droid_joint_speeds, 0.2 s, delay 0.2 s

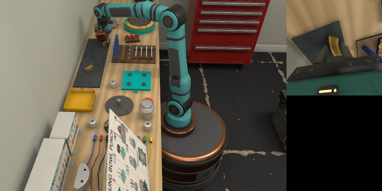R joints 19 5 101 0 73 -119, 669 -205 30, 0 0 -100, -98 -17 0, 41. Camera -95 1352 1061, 22 -71 -67, -95 -30 1

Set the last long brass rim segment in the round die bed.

[0.00, 0.00, 0.00, 0.00, 0.00, 0.00, 0.99]
